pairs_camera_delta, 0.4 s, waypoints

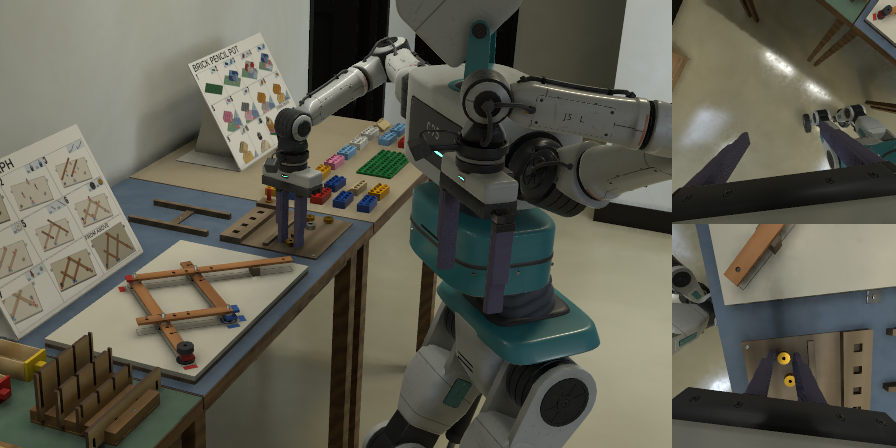R -98 33 2282, -4 92 39, -80 -26 54, 32. L 180 78 1431, -4 92 39, -35 -38 86, 128. Base. Camera 942, 4 -92 -39

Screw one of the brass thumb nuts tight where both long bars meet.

R: position x=-1 y=+0 z=-1 rotation rx=+0.5 ry=+0.1 rz=-0.1 grip=-32 | L: position x=-1 y=+0 z=+0 | base forward=+0 left=+0 turn_left=+0.0
